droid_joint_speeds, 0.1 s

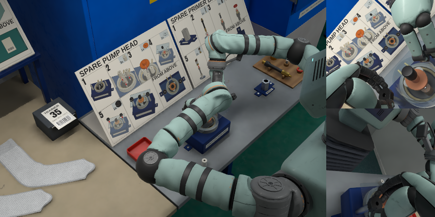R joints 84 44 -57 82 154 -109 -36, 478 -69 131, 0 0 -100, -62 78 0, 20, tips 12 23 104, 19 57 105, 4 56 105. L joints 86 46 -61 119 95 -119 126, 478 51 131, 0 -1 -100, -100 1 0, 21, tips 14 -23 104, 21 -56 105, 6 -57 105. Torso joints 228. Base. Camera -151 780 1160, 51 -48 -71, -70 -71 -3

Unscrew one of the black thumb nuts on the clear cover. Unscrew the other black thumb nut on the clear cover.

[0.00, 0.01, 0.00, 0.01, 0.00, 0.00, 0.00, 0.72, 0.002, -0.012, -0.007, 0.001, 0.015, 0.000, -0.005, 0.011, 0.001, 0.00, 0.00, 0.00, 0.00, 0.01, -0.01, 0.01, 0.70, 0.000, 0.009, 0.000, 0.000, -0.019, 0.001, -0.007, -0.015, 0.001, 0.001, 0.000, 0.000, 0.00]
